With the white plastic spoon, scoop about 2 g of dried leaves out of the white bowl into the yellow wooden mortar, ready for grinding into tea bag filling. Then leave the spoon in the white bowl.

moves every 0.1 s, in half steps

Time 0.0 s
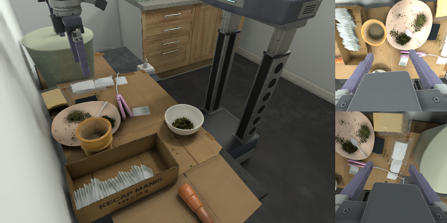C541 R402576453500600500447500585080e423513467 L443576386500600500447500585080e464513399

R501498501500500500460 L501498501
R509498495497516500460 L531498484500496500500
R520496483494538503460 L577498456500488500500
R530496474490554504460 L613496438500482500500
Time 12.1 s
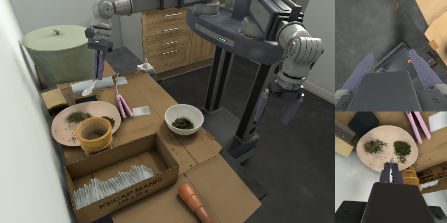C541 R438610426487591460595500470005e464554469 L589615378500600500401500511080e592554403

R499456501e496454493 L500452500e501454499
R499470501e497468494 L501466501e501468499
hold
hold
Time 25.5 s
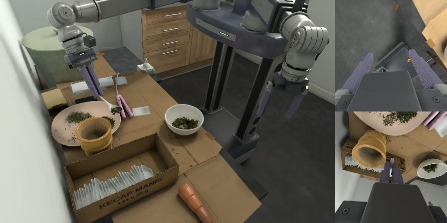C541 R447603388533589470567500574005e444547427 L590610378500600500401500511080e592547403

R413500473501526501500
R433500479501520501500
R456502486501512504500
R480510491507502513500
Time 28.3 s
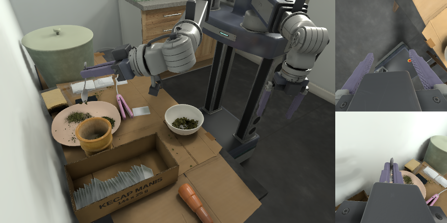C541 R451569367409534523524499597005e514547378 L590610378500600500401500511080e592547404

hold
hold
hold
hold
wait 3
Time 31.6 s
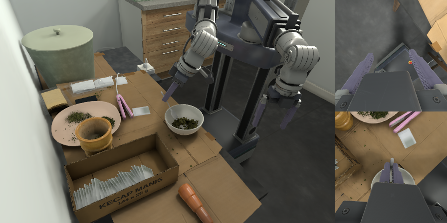C541 R502615404458590513530500595005e533559421 L590622378500600500401500511080e592559403

R499554501e499546501 L500558503e500546500
R499550501e501546501 L499554501e500546500
R499542501e507546499 L499546501e500546497
R500526503e507530499 L499528501e500530497
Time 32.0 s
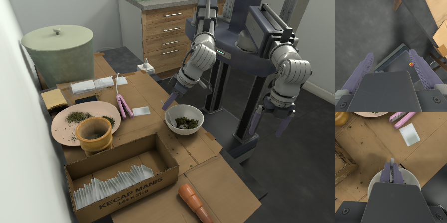C541 R502626404456589514530500595005e533569420 L590633378500600500401500511080e592569403

hold
R499496501
hold
hold
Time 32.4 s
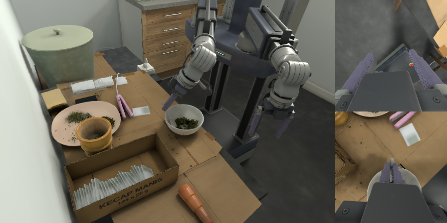C541 R502626404456589514530500595005e533570420 L590633378500600500401500511080e592570404

hold
R500502503499500496500
R501506501497500491500
R501508501496500490500
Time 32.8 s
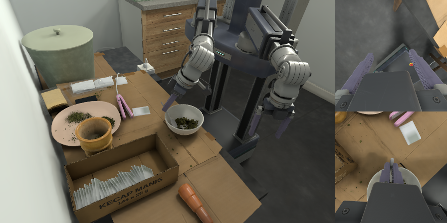C541 R502627404460591513530500595005e532570421 L590633378500600500401500511080e592570404

R500508500496500490500
R501508501496500490500
R501506501496500490500
R501506501497500491500
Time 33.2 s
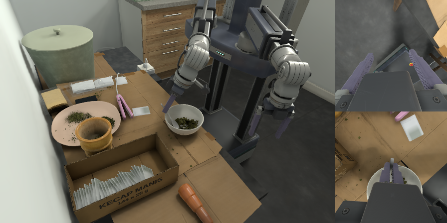C541 R503629404466593511530500595005e529570422 L590633378500600500401500511080e592570403

R503504500497500491500
R504504499497500491500
R504504499
R503502500497500494500
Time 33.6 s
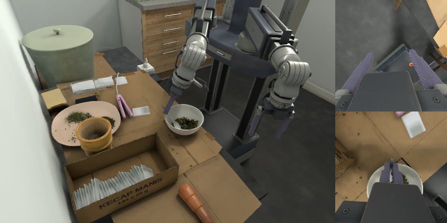C541 R504630403470595509530500595005e527570422 L590633378500600500401500511080e592570403

R506502500497500494500
R506502500499500493500
R504502499499500493500
R504502499497500494500
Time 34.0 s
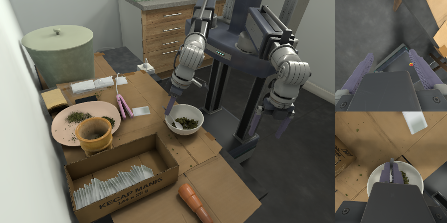C541 R505631403474596508530500595005e526570423 L590633378500600500401500511080e592570404

R506500500497500494500
R506500500
R506500500499500496500
R506502500497500494500
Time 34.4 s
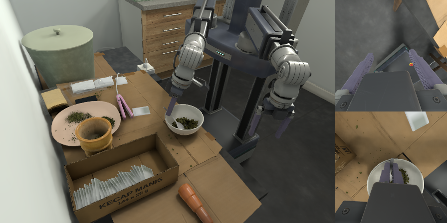C541 R506631403477597507530500595005e526570423 L590633378500600500401500511080e592570404

R506502500499500493500
R506500500499500493500
R506500500497500494500
R506500500497500494500
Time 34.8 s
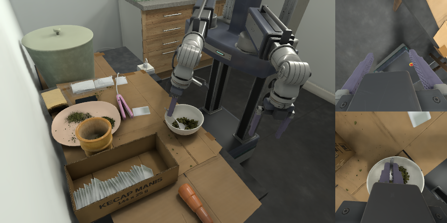C541 R508632402482598505530500595005e525570424 L590633378500600500401500511080e592570404

R506500500499500493500
R503502500497500491500
R501502501496500490500
R501502501495500489500
